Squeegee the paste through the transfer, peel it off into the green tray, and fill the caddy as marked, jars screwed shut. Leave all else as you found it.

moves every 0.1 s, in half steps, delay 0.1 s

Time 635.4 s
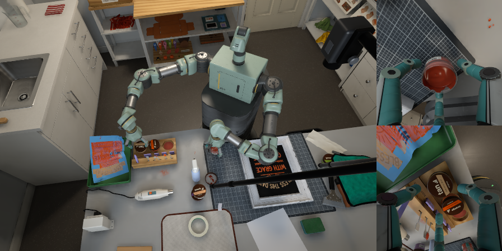C558 R405793408500600500581500558083t500451646i543524647m457525647e419730477 L520813405500600500401500517080t500549647i541476647m458476647e580760368

L505424491500496500500m497498500
L510414471500488500500
L516418444500474500500
L521426414500460500500
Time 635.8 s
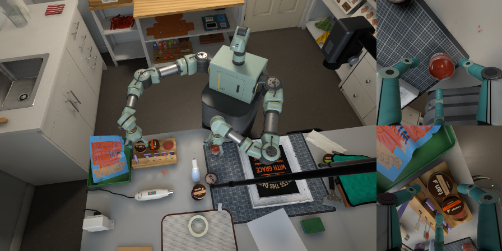C558 R405793408500600500581500558083t500451646i543524647m457525647e419730477 L521801402500600500401500512088t500552647i545474647m455474647e580753367

L525434395500452500500
L523442388500448500500e555464490
L516456393500450500500e537476495
L505474399500456500500
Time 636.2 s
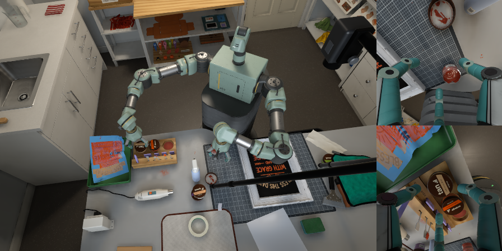C558 R405793408500600500581500558083t500451646i543524647m457525647e419730477 L524790383500600500401500483088t500552647i545474647m455474647e590744364

L487502407500468500500
L468534414500482500500
L451562423
L442578433
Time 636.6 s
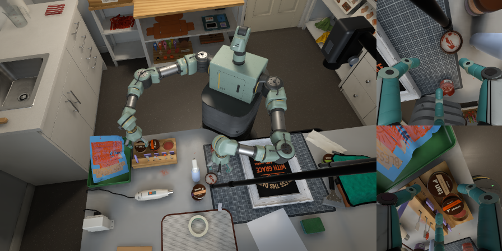C558 R405793408500600500581500558083t500451646i543524647m457525647e419730477 L521791366500600501406500465088t500552647i545474647m455474647e592743364

L448572447
L467548470
L484522488
hold
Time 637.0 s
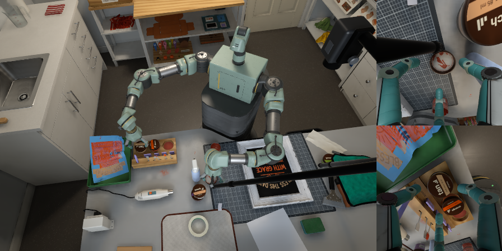C558 R405793407500600501581500558083t500451646i543524647m457525647e419730477 L513803357500600501407501464088t500552647i545474647m455474647e583749365

hold
hold
hold
hold
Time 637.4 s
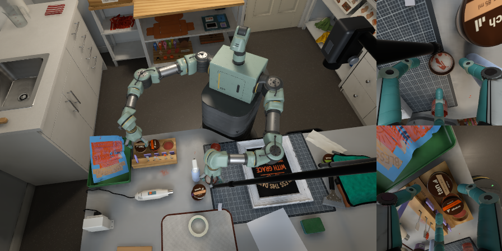C558 R405793408500600500581500558083t500451646i543524647m457525647e419730477 L512804357500600500406500465088t500552647i545474647m455474647e583749366

L499530504
L495560506
L493574507
L496558504
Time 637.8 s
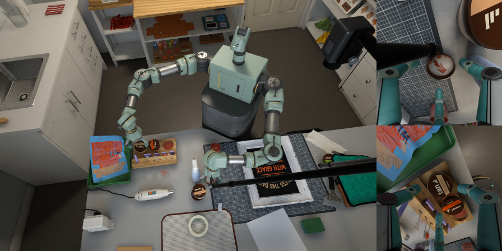C558 R405793408500600500581500558083t500451646i543524647m457525647e419730477 L512810358500600500406500465088t500552647i545474647m455474647e582752366

L500532503
Le496518504
hold
Lt500496500i496502500m504502500
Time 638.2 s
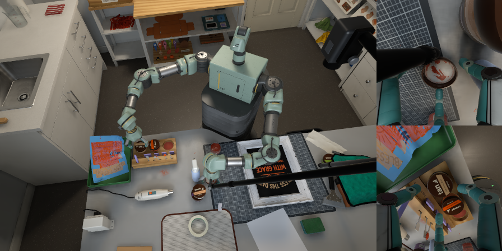C558 R405793408500600500581500558083t500451646i543524647m457525647e419730477 L511816358500600500406500465088t500552647i545474646m455474647e581757367

Lt500488496i490506495m510506496
Lt500488495
Lt500497500i497502501m503502501
Lt500493498i491505499m509505499
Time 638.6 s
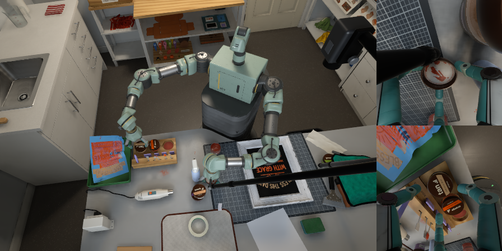C558 R405793407500600500581500558083t500451646i543524647m457525647e419730477 L511817358500600500406500465068t500542643i536479643m463479644e581758367

Lt500486496i484509496m517510496
Lt500482494i479512492m522513492
Lm521512493
hold
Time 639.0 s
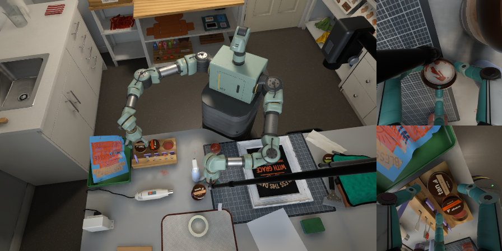C558 R405793408500600500581500558083t500451646i543524647m457525647e419730477 L511816358500600500406500465064t500540643i535480644m464480644e581758367

hold
hold
hold
R530488500488480486500t500495501i503503500m496502500 L501470501
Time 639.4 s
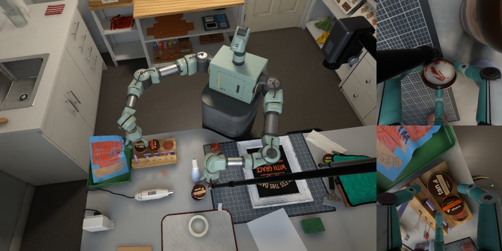C558 R405793408500600500581500558083t500451646i543524647m457525647e419730477 L511816358500600500406500465064t500540643i535480644m464480644e581758367

R558478499479458473500 L501444501
R578470498470444465500i503502500m497502500 L503422503
R581468498466440466500t500499500 L507420507
R581470498462442468500 L522420520503502508500
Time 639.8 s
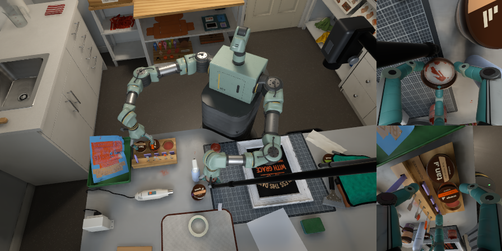C558 R415789407517598490564497577091t500446647i546527647m454527647e417732482 L511807358500600500406500465064t500540643i535480644m464480644e582753366

R582470496459442468500 L542422541508504515500
R582472496455446470500 L564424561512506522500
R583472495451448471500 L576426574517506526500e602514498
R581472498446450476500 L575428579517506529500
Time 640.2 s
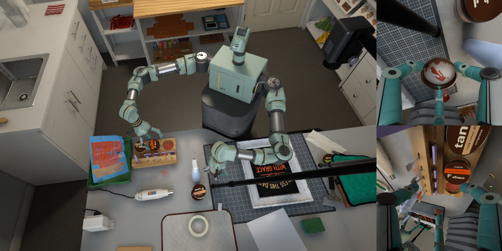C558 R430784405541588475534510594091t500446647i546527647m454527647e415736489 L518793366490599505406492467064t500540643i535480644m464480644e591748364

R580472495442452477500 L563430576518508530500
R579474496441456479500 L541434567520508532500
R580474495440458480500 L521438560522508536500
R579474496435462482500 L502448548525506541500
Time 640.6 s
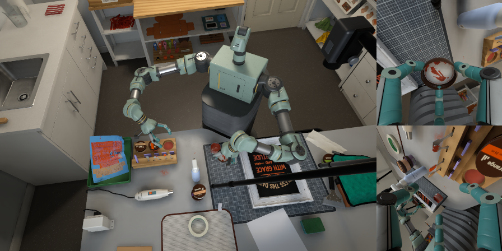C558 R445779404561570463509541591092t500446647i546527647m454527647e414745496 L528781379472595516407477470064t500540643i535480643m464480644e608751365

R582474496434464483500 L490454537526504545500
R582474496431468483500 L479460529529504548500
R583474495430472485500 L469460526529502551500
R583476495427478488500 L457464523529502551500e493584529
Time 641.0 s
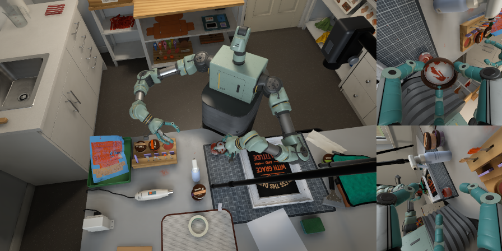C558 R460774403577545454497574567092t500446647i546527647m454527647e415755500 L525772386447579531416457467064t500540643i535480643m464480644e615761369

R582476496427482488500 L449464521529502551500e477588531
R582476496424486488500 L444464520526502551500
R580474495424490488500 L441464520526502551500
R583474495423494489500 L441464520526502551500
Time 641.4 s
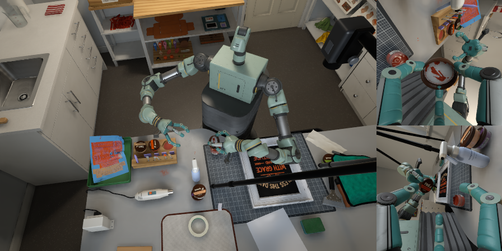C558 R475769401584516449497596527092t500446647i546527647m454527647e419769501 L515765390427552544432439459064t500540643i535480643m464480644e613776374

R583474495423498489500 L444466520526502548500
R583476495426502489500 L464476513517500535500
R575478495432506489500 L483488506
R554484497452506494500
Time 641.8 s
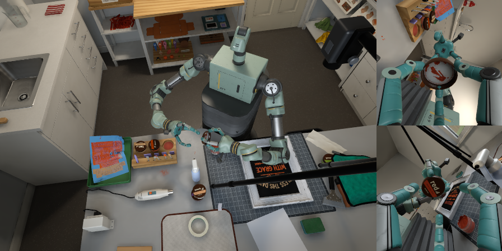C558 R489764400585487449504598480092t500446647i546527647m454527647e429787499 L506759393417525550449430450064t500540643i535480643m464480644e605789381

R531490499474504496500 L503498503501500501500
R511494499490502499500
L500498503
hold
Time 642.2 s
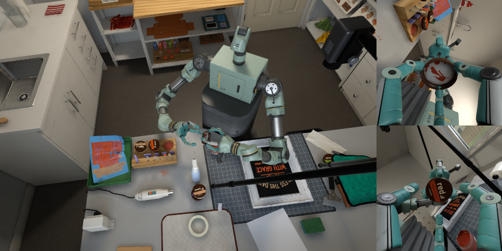C558 R494762400583476450505593464092t500446647i546527647m454527647e437796496 L506759393417524550450430450064t500540643i535480643m464480644e605790382

hold
hold
hold
hold
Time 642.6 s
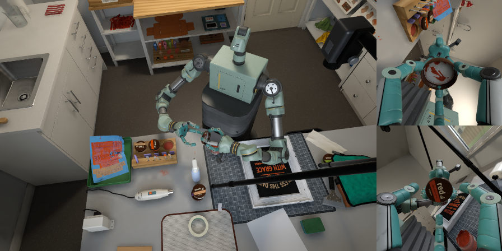C558 R494763400583476450505593464092t500446647i546527647m454527647e437796496 L506759393417524550450430450064t500540643i535480643m464480644e605791382

R500498503
hold
hold
R524490489
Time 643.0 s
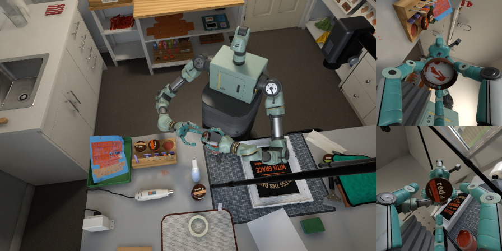C558 R494763400583476450505593464092t500446647i546527647m454527647e437796496 L506759393417524550450430450064t500540643i535480643m464480644e605790382

R546484477
R554482473
R540488480 Lt500485496m521511493
R521492489
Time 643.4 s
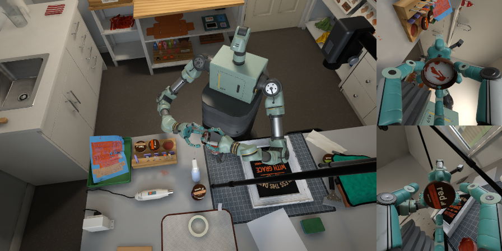C558 R501761396583476450505593464092t500446647i546527647m454527647e439797492 L506759393417524550450430450064t500540643i535480643m464480644e605790382

hold
hold
Rt500504500i496498500m503498500
Rt500511500i490494500m510494500
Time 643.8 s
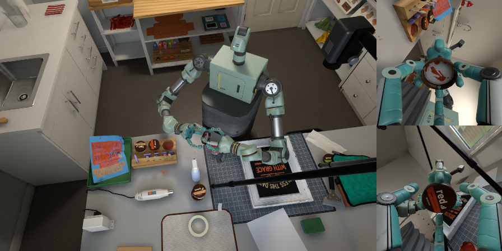C558 R503760395583476450505593464091t500446647i546527647m454527647e439797489 L506759393417524550450430450064t500540643i535480643m465479644e605790382

Rt500511500i490494500m510494500
Rt500512500i490494500m510494500
Rt500501500i499499500m501499500
Rt500508498i489494498m511494498
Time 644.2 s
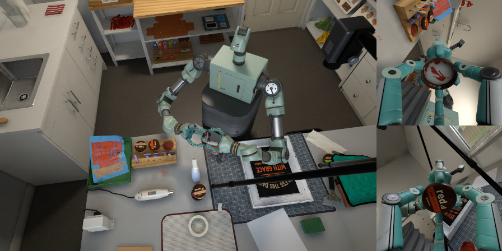C558 R503760395583476450505593464070t500458647i537521647m463522647e439797489 L506759393417524550450430450064t500540643i535480643m465479644e605790382

Rt500519494i476487492m524486492
Rt500529490i465480484m535480484
hold
Rt500527491i466481485m533480485
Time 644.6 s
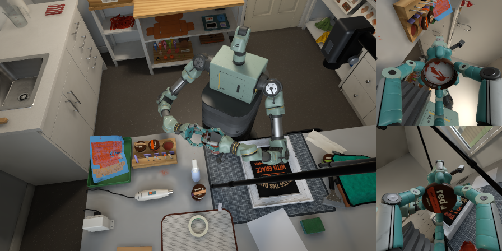C558 R503760395583476450505593464066t500460646i536520646m464521646e439797489 L506759393417524550450430450064t500540643i535480644m465480644e605791382

hold
Rt500526491
hold
R500498503
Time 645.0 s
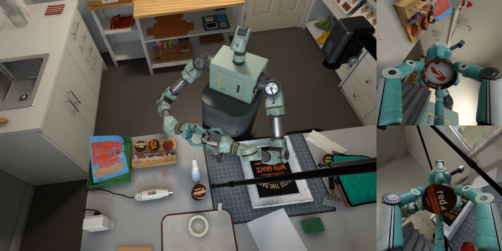C558 R503760395583476450505593464065t500460646i535520646m465521646e439797489 L505759393417524550450430449064t500540643i534480643m464480644e605791382

hold
hold
Lt500492498i490506497m511506497
Lt500501500i499500500m501500500
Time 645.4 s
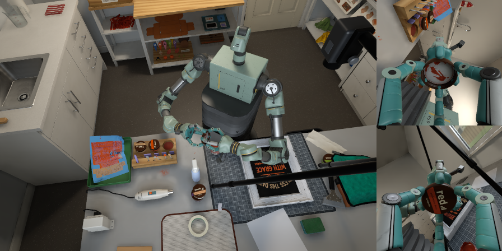C558 R503760395583476450505593464065t500460646i535520646m465521646e439797489 L505760393417524549450430449064t500540643i535480643m464480644e605791382

Lt500502502i501499502m499499502
Lt500503503i502499503m498499502
Lt500503503i503499503m498499502
Lt500507502i506497502m495497501
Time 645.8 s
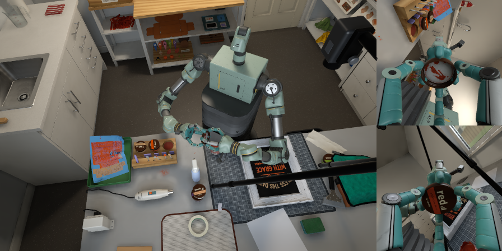C558 R503760395583476450505593464065t500460646i535521646m465520646e439797490 L506759393417524550450430450071t500543646i537478646m462478646e605791382

Li505498500
Li504498500
Lt500502500
hold
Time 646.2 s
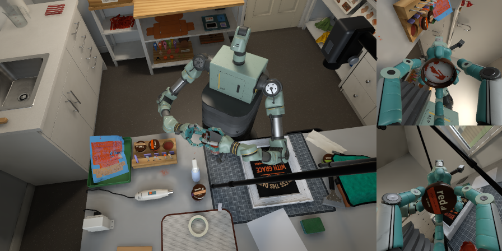C558 R503760395583476450505593464065t500461646i535521646m465520646e439797489 L506759393417524550450430450082t500549647i542475647m458476647e605790382

hold
hold
Rt500525492m533482486 L511494497
L528490487
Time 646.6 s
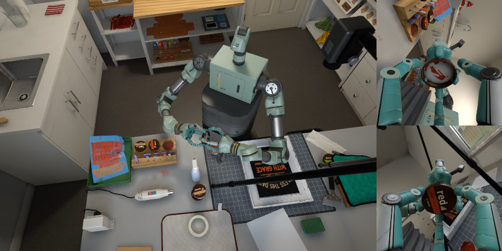C558 R503760395583476450505593464065t500461646i535521646m465520646e439797489 L506759393417524550450430450083t500550647i543475647m457476647e605790382

R492502509499500501500 L547486475500500497500t500503500i503499500m497498500
R480512519499500504500 L565488467501498490500
R476520524494502522500 L580490462502496477500e561456483
R485522519485506546500 L594498459501492460500
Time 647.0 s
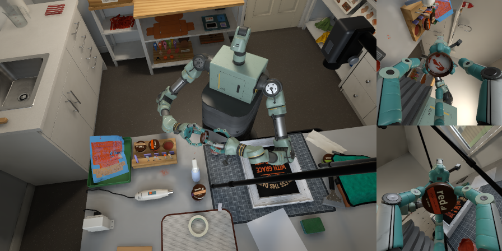C558 R501762396584477450504593463065t500461646i535521646m465521646e439797491 L514758388417527549448432449088t500552647i545474647m455474647e611788381

R501518511476506565500 L603502458500490449500
R512520508474504573500 L607508457502486445500
R517524505474498576500 L608508458502484445500
R519524506474494576500 L608508458499482445500
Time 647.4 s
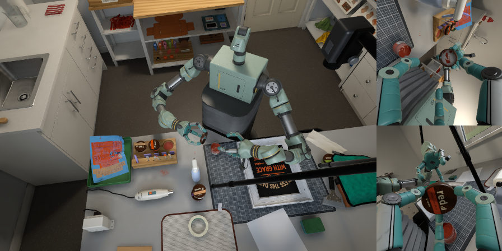C558 R501767398586503449468581451065t500461646i535521646m465521646e431787493 L533760380426550544433451444089t500552647i545474647m455474647e626774377

R520526505474488576500 L608508458496480445500
R520524505475484575500 L608508458495478446500
R520524505477478576500i467480485m534483486 L608508458495476446500
R520524505478474575500 L607508460493474448500
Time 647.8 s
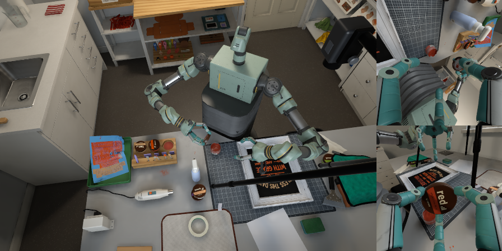C558 R504773399580535452441550437065t500461646i535521646m465521646e424773487 L553762372442574534428473435089t500552647i546474647m455474647e640758377

R520526505479468573500 L606510458492472449500
R521526503484466572500 L607510460489470450500
R521526503486462569500 L586508468491476459500
R521524503488458567500 L550502483495486476500
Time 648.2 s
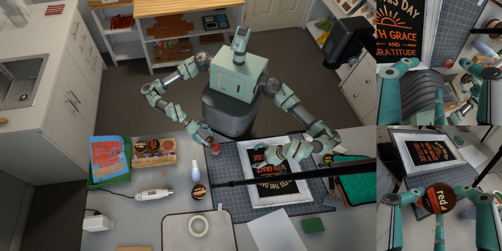C558 R508779399566563460441513421065t500461646i536520646m465521646e423759476 L573765363463590522436492424089t500552647i546474647m455474647e649746380

R521526503492454566500
R521526503495450565500
R521528503499448561500
R523528505503444559500
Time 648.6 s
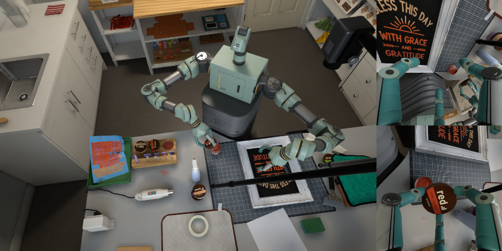C558 R511785400546585473466488407065t500461646i536520646m465521646e428744461 L577766362468593519438495422089t500552647i546474647m455474647e651743381

R523528505505442556500
R524526503510442555500i466482485m533482486
R521528503512442552500
R521528503516442547500
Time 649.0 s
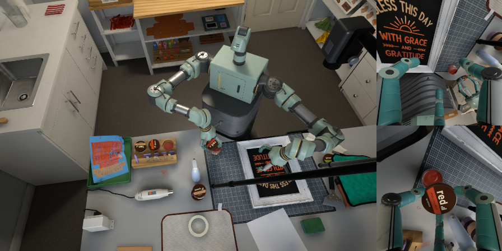C558 R514791400520597489507487401065t500461646i536520646m465521646e440730445 L577766362468593519438495422089t500552647i546474647m455474647e651742381

R519522503515452538500
R511512502511470524500
hold
hold
